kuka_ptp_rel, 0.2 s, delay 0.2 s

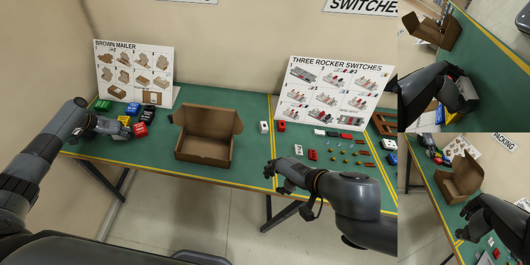R joints 37 98 -85 144 0 -27 75, 386 -177 981, 5 6 -100, 83 55 7, 33, tips 17 22 124, 26 71 124, 6 71 125, -15 72 121. L joints 16 48 -8 63 91 -67 -111, 566 462 843, 40 6 -92, -15 99 0, 65, tips 17 -8 124, 27 -89 125, 6 -89 125, -13 -40 61. Torso joints 766. Base. Head 10 52. Camera 124 13 1513, 61 11 -79, 17 -98 0

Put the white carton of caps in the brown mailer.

R: PTP_REL {A1 -0.09, A2 0.21, A3 0.04, A4 0.15, A5 -0.18, A6 0.06, A7 0.13}
R: GRIP(32.6)
L: PTP_REL {A1 -1.87, A2 3.42, A3 0.06, A4 5.81, A5 1.67, A6 -0.22, A7 4.12}
L: GRIP(50.1)
L: SET_ring({ring_x 0.0, ring_y 0.0, ring_z -1.0})
